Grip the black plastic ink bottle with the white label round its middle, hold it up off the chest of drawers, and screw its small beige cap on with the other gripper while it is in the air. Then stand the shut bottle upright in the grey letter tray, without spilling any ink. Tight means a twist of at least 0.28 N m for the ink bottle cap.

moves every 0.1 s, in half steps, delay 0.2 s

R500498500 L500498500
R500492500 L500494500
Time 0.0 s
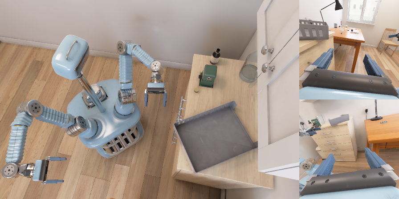C565 R384760275597524504503504400094e327749353 L498760359494510401401507507094e448772474

R500482500e500484500 L500482500e500484500
R499464502e500466500 L499464502e500466500
R499448502e500452500 L499448502e500452500
R499438502e500452500 L499438502e499448497
R500442500e500452500 L500440500e499448497
R500446500e500452500 L500446500e499450497
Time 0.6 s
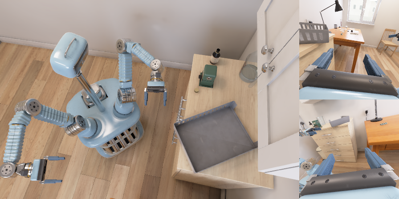C565 R384753275597524504503504400094e327742353 L497753359494510401401507507094e448765473

R500452500e500452500 L500454500e500452500
R500452500e500452500 L500454500e502454501
R500452500e500452500 L500452500e502454501
R500450500e500452500 L500450500e500452500
R500456500e500452500 L500456500e499454502
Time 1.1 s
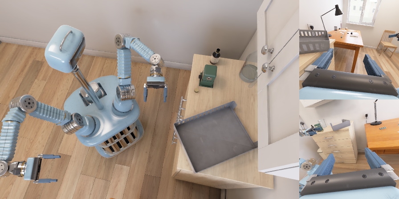C565 R384741275597524504503504400094e327730353 L498741359494510401401507507094e448753473

R500470500e500460500 L500470500e500464504
hold
hold
hold
hold
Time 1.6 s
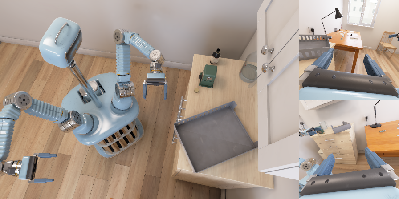C565 R384734275597524504503504400094e327723353 L498734359494510401401507507094e448746474

R499498502
R501498503500500500460 L499498502500500500477
R512498508500500500460
R526498516499498502460 L503498503
R555500530499496502466 L511496509500496500500
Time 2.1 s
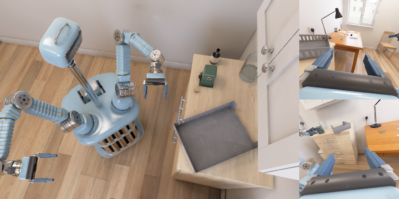C565 R384735275597524504503504400079e326723353 L498734359494510401401507507087e448746474

R582500542498496504500 L520496518502494501500
R605500550498494504500 L529496524502490501500
R613498552498494504500 L534494527503488503500
R615498546500494504500 L534492527503488503500
R616498545 L534490527503488503500
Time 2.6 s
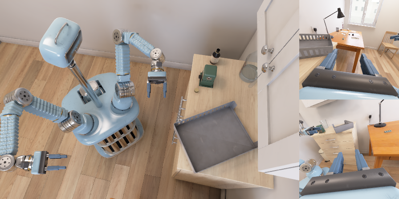C565 R401735284596526507506503400038e326724357 L502734362498511401400507503071e446746473

R619498544498496504500 L537488526502488501500
R620498546498496504500 L535488525504486502500
R620498544498496504500 L535488525504486502500
R618498545499496502500 L533488524503486503500
R618498545499496502500 L537486526501488503500
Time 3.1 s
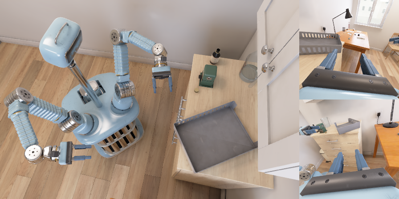C565 R429735295595530510510503401038e328722353 L510732369508513401400504492071e442744471

R618496545499496502500 L537486526503488503500
R617496547499498502500 L538486528504486502500
R616498549499498502500 L535486529504486502500e493492492
R614498553499498502500 L536486532502486501500
R615498555498498504500 L540488534502486501500
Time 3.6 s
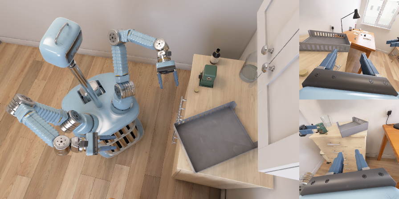C565 R457736306594532513513503401038e337720342 L519729375519516403402502482071e440741469

R613496556499498502500 L542492537503484503500
R612496558499498502500 L543492540503484503500
R610496562499498502500 L544492542504484502500
R609498565499498502500 L545492545504484502500
R607498569499498502500 L549496551504484502500
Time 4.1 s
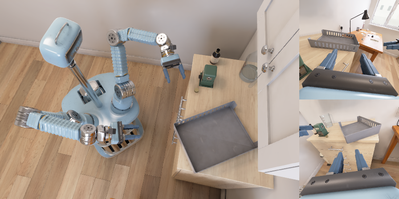C565 R484736319592535515515502401038e354720327 L528727384530518406405501470071e439739466

R607500569 L550498554503484503500
R605502573499500502500 L553502557503484503500
R601504573498500504500e605504544 L555502558504482502500e513496495
R596504577e602506565 L557504562504482502500
R595502581497500503500e601510577 L559506567504480502500
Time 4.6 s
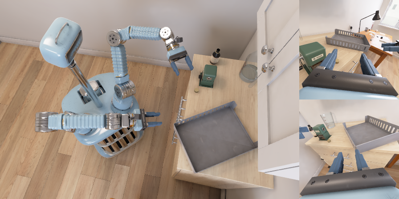C565 R509737336591538516516502401038e378721328 L541728396541522412409500458071e441736463

R594504583e602518584 L561510572504480502500
R593506585498500504500e602526589 L565514574504478502500
R591508590e601538592 L570518578503478503500
R587508593498500504500e600550588 L572520582503476503500
R582510595497500503500 L577524586505472504500
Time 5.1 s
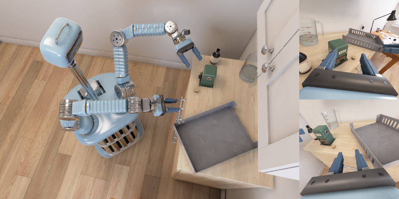C565 R531739355590541516517501401038e401726347 L556731413554525420417500444071e447735462

R576510592497500503500 L579528587505468503500
R563514578498502504500 L572528573505468503500
R549514556500504504500 L562524557505470503500
R535512538500504504500 L550520540505472504500
R520508524 L533512524503476503500
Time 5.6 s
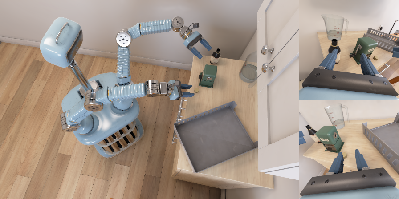C565 R549742376588545515516500401038e424744362 L574738432570530435432499427071e455733459

R507506523e541554517 L519508511504482502500
R499498513498498499500e519528507 L505500503
R497498505498498499500
hold
hold
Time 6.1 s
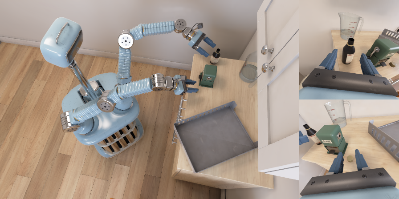C565 R553745381587547514516500401038e432755365 L580741437578533447443500418071e456731455

R496496500 L498496499
hold
R496498500 L498498499
R497502501500502500500 L502500496
R499508502 L508504493497502501500
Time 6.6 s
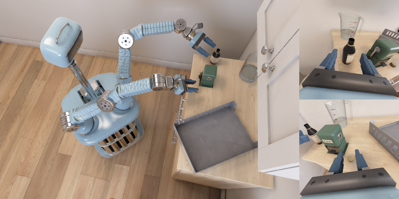C565 R553744381587547514516500401038e431754366 L580741436578533447443500418071e456731455

R503518503500504500500 L517510486
R505526503 L527516479
R510532502 L536520470
R514534502 L539520467
R514536502 L538518469
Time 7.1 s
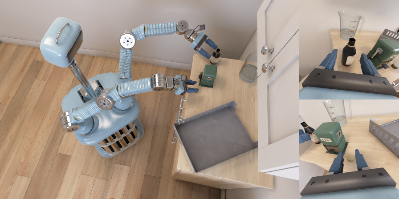C565 R555749382587547512514500401038e430753369 L585744434577533445443499418071e461731455

R511530501 L533514476
R506520501 L522508481
R504510502 L511504490
R500504500 L504500495
L500498500
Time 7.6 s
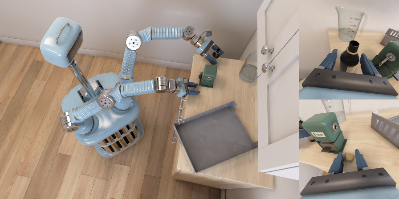C565 R558756382587547512514500401038e431755370 L593748427577533445442499418071e468731453

hold
hold
hold
hold
R496496500 L496494500
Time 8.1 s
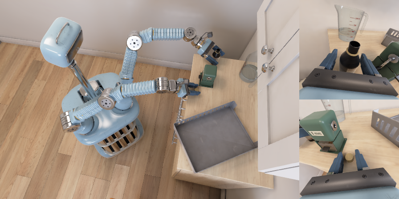C565 R558757382587547512514500401038e431755370 L594749427577533446443499418071e468732452

R493494501 L493492501
hold
R493494501
hold
hold
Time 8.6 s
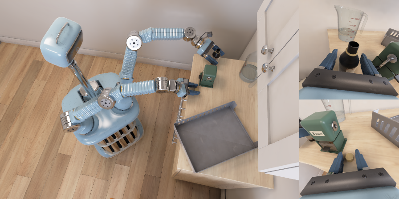C565 R558756382587547512514500401038e431754370 L593748427577533446443499418071e467731452

hold
R498498499500500500493 L497496501500500500493
hold
L497496501500500500493
R496496500500500500493
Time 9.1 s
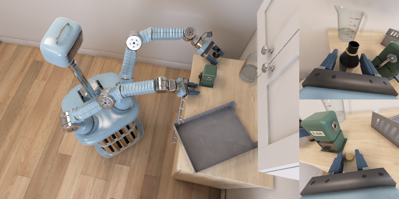C565 R558756382587547512514500401030e431755370 L593748427577533446443499418064e468731452

L496496500500500500493
R496496500500500500493
L496496498500500500493
R496498500500500500493
L497496501500500500493
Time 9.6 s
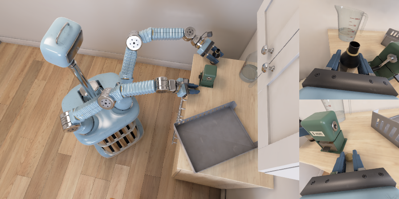C565 R558756382587547512514500401024e431755370 L593748427577533446443499418050e468731452

L497496501
hold
hold
R494482499 L492482498
R490466498500498500500 L486468496500502500500
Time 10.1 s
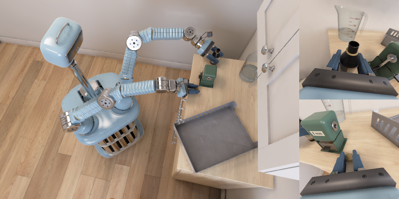C565 R558756382587547512514500401024e431755370 L593748427577533446443499418049e468731452

R478448496499490497500 L467452489501508498500
R467440496498480495500 L449448481502516496500e476502513
R453434496500468491500 L432450475503524493500
R448440494500462491500 L421456470503530493500
R441444490498458490500 L412464462504532491500
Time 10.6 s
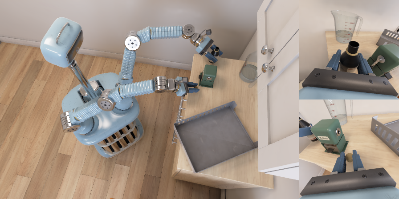C565 R554747382587546519522499402024e428749366 L587740425574533441438501422049e463731453

R432444491498458490500 L399468456502532490500
R423444486499458488500 L389472449502532490500
R417444484499458488500 L382476446503532493500
R416450481499460488500e454462452 L382480441503530493500
R415452479498462490500 L381486439503528493500
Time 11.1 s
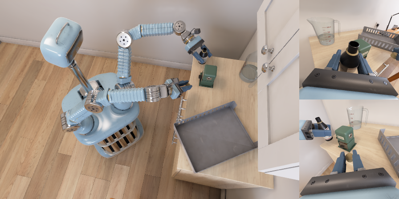C565 R539734379580539546552495415024e415735354 L565733415560529426421508439049e450733460

R413458478500464491500 L382488437502526492500e443524529
R413460473500466491500 L383492433503526493500
R414464471500466491500 L384494431503526493500
R414468471498468490500 L386498428503524493500
R415472470498468490500 L388502427502522492500
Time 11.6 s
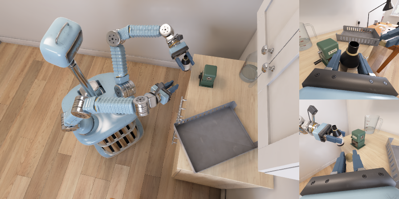C565 R519724373566533568574489434024e404728343 L538731400545529416411515457049e435738465

R415474470500470491500 L389504425502522490500e461526517
R417476466500470491500 L393506422502520490500e468526516
R417478466501472489500 L394508418502520492500
R417482464499470488500 L398510416502520492500
R417486464499470488500 L399512414502520490500
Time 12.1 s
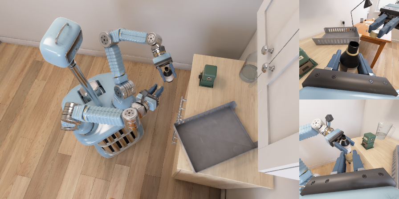C565 R500718366550528582587482454024e396725335 L513732382533528410406522473049e425743467

R421490461499470488500 L404514412502518490500
R419492461499472488500 L408516407502518490500
R423498458499470488500 L414518405503518488500
R424502459498468486500 L419518403504518486500e525484494
R433510458497468483500 L427516409505516485500e530478487
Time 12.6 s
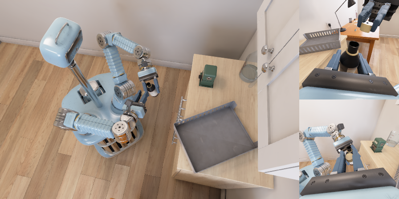C565 R481715357532524591593472475024e390725328 L492736361522528407405530487049e424744467

R444512463496468480500 L440512420507514485500e532474484
R465514475497474483500 L460506449506510487500
R484510486497482488500 L479500473504506491500
R495506497 L492494494
hold
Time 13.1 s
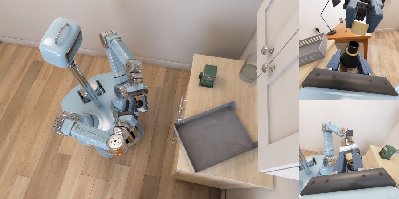C565 R469718349513523596591459497024e391727323 L479740343515531406409540498049e428739464

hold
hold
hold
hold
R499496502
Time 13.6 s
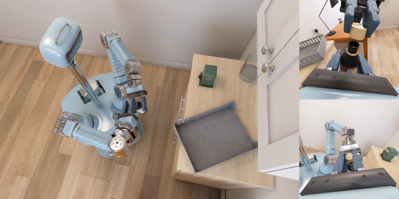C565 R468719348512524596591458500024e391727322 L478740342515531406409541499049e429739464

R501496503 L499498502
hold
R499498502
hold
hold
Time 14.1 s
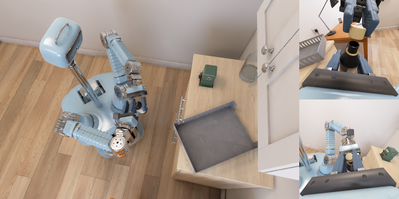C565 R469719349512524596591458499024e392727323 L478740342515531406409541499049e429739464

hold
R498502504
R500506504
R500508504
R501506503
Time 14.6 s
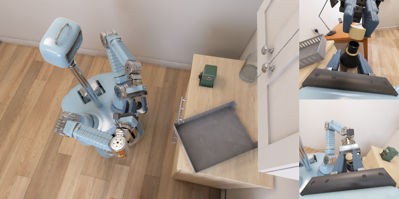C565 R469719349512524596591458499024e392727323 L478740342515531406409541499049e429739464

R501506503
R499502506e503498508
R498500508e502496510
R498498510
R499498511498500499500
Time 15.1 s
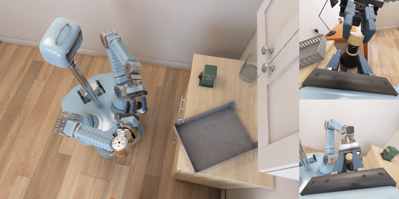C565 R470721350512524596591458499024e392727324 L478740342515531406409541499049e429739464

R498500508493504501500
R499502506487506500500 L498496499
R500504504480508500500
R502506505478510501500
R501506503479510502500
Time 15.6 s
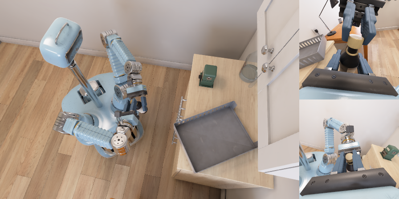C565 R470722351514529595591458499024e391726325 L478740343515531406409541499049e429739464

R500504500482508501500
R500502500
hold
hold
hold
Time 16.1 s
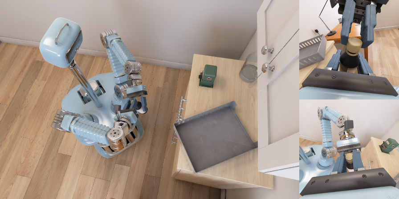C565 R471723351519541589591459499024e390725327 L478740342515531406409542499049e429739464

R497498501498500499512
hold
hold
hold
hold
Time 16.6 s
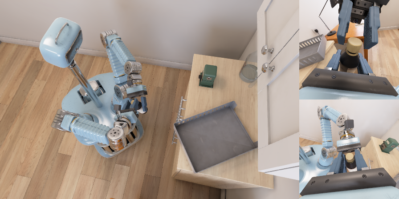C565 R471723351519542589591459500036e390725327 L479740342515531406409541499049e429739464

R497498501494504499500
R499500502487506500500
R499502502476512500500
R502504501467514500500
R500504500463518499500
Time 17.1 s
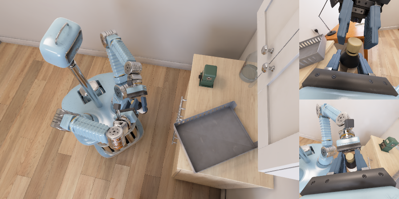C565 R471724351522546586591458500036e389724329 L478740342515531406409541499049e429739464

R500504500461518499500
R501502498461520499500
R501502498458518500500
R501502498459520499500
R500502500461518499500
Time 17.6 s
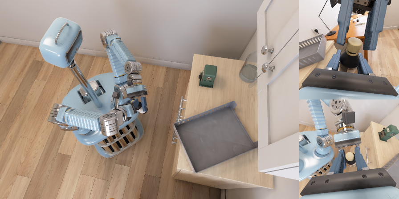C565 R472725351533569564591458499036e385721336 L478740342515531406409541499049e429739464

R499500497461518499500
R500502496460518501500
R500500496458520500500
R499500497459520499500
R499498497461518499500
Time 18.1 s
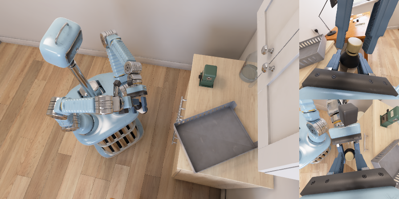C565 R472727350540585533591458500036e382719344 L478740342515531406409541499049e429739464

R497498497467516500500
R499496497474512499500
R498498499478498499500
R498498499476472500500
R498498499470442499500
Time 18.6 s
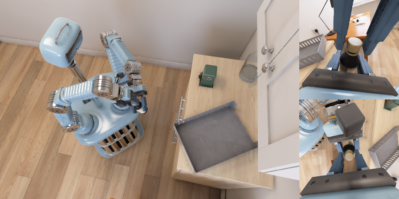C565 R473727349543590503590457500036e381718350 L478740342515531406409541499049e429739464

R498498499459414499500
R498498499450396499500
R497496501447388500500
R497496501445386499500
R497496501445384499500
